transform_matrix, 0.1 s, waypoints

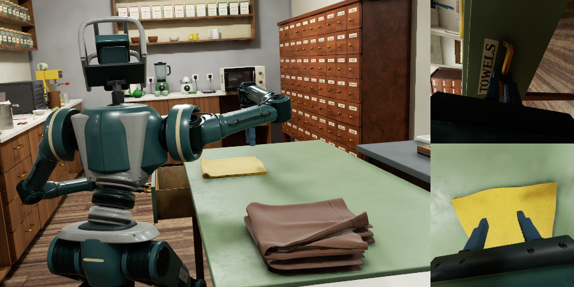R 483 -336 904, 0 0 -100, -92 -40 0, 55. L 461 130 705, 35 -91 -22, -8 21 -97, 10. Base. Camera -1273 -661 1238, 95 26 -18, 25 -97 -6
right matrix: 0.401 -0.916 0.005 0.483 -0.916 -0.401 0.001 -0.336 0.001 -0.005 -1.000 0.904; gripper: 0.055
left matrix: -0.933 -0.082 0.350 0.461 -0.359 0.207 -0.910 0.130 0.003 -0.975 -0.222 0.705; gripper: 0.010
base: 0.000 0.000 0.000

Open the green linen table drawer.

right matrix: 0.391 -0.920 0.011 0.483 -0.921 -0.391 0.008 -0.335 -0.003 -0.013 -1.000 0.903
left matrix: -0.933 -0.083 0.350 0.452 -0.360 0.208 -0.910 0.152 0.003 -0.975 -0.224 0.705; gripper: 0.000
